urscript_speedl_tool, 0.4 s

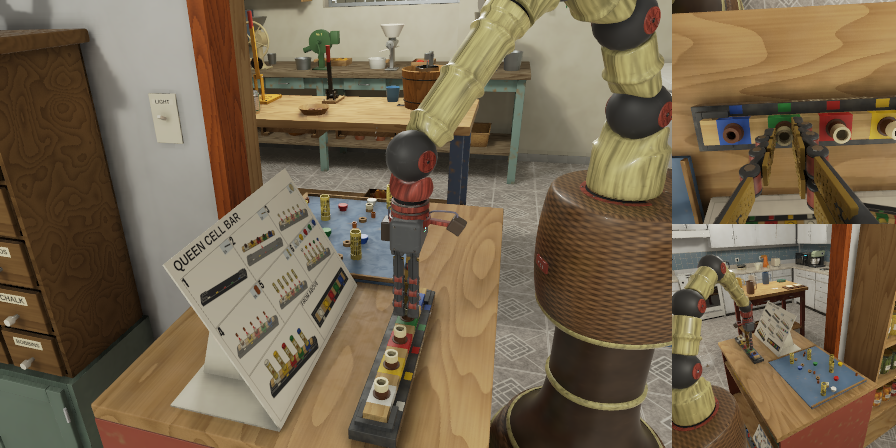R 112 523 790, 0 100 0, -31 0 -95, 19. Base. Camera 595, -2 42 91, 100 4 0

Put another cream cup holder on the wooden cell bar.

speedl(in_tool([0.000, 0.000, -0.001, 0.01, 0.00, -0.02]), a=5)
rq_move(188)
set_base([0.000, 0.000, 0.000])
